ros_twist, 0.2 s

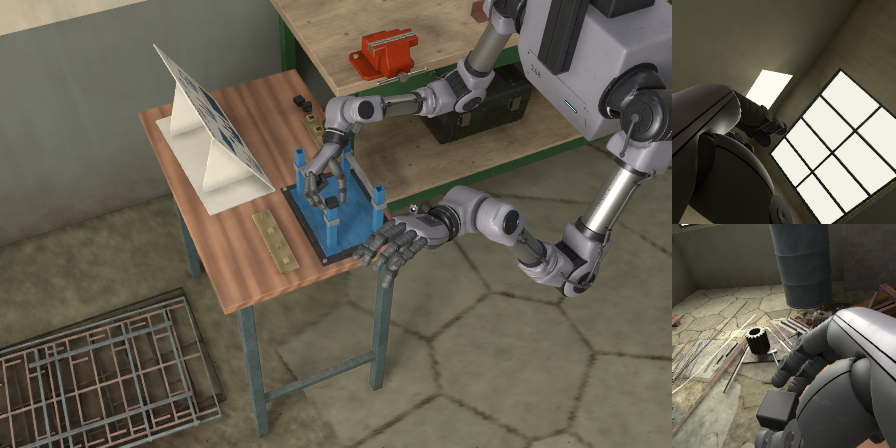R 496 -196 183, 0 73 -69, 100 1 1, 37, tips 15 21 124, 23 73 126, 5 73 125, -12 42 58, -28 39 53. L 626 257 530, 83 35 -43, -44 -4 -90, 96, tips 15 12 123, 26 -105 124, 5 -106 125, -16 -106 122, -40 -102 103. Base. Camera 1026 931 1569, -28 -58 -76, -90 43 1

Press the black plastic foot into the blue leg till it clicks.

right_twist: {linear: {x: 0.000, y: 0.000, z: 0.004}, angular: {x: 0.00, y: 0.00, z: 0.00}}
right_gripper: {position: 0.042}
right_thumb: {thumb_x: 0.000, thumb_y: 0.011, thumb_z: 0.000}
right_index: {index_x: -0.001, index_y: -0.010, index_z: 0.000}
right_middle: {middle_x: 0.000, middle_y: -0.009, middle_z: 0.000}
right_ring: {ring_x: 0.001, ring_y: -0.005, ring_z: 0.018}
right_little: {little_x: 0.001, little_y: -0.002, little_z: 0.016}
left_twist: {linear: {x: 0.000, y: 0.000, z: 0.000}, angular: {x: 0.00, y: 0.00, z: 0.00}}
left_gripper: {position: 0.096}
left_thumb: {thumb_x: 0.000, thumb_y: 0.000, thumb_z: 0.000}
left_index: {index_x: 0.000, index_y: 0.000, index_z: 0.000}
left_middle: {middle_x: 0.000, middle_y: 0.000, middle_z: 0.000}
left_ring: {ring_x: 0.000, ring_y: 0.000, ring_z: 0.000}
left_little: {little_x: 0.000, little_y: 0.000, little_z: 0.000}
cmd_vel: {linear: {x: 0.000, y: 0.000}, angular: {z: 0.00}}
